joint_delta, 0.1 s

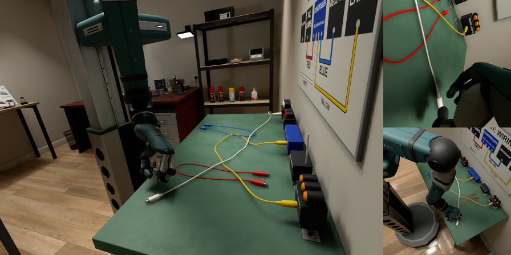R joints 36 84 114 -65 -45, 382 -254 32, -2 -51 -86, 100 -4 0, 11, tips 18 29 106, 17 65 108, 6 44 74. Torso joints 936. Base. Camera 716 -506 298, -58 75 -33, 81 57 -12

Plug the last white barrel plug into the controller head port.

R501502492506499499t500500500i500501500m500500500 B500500500
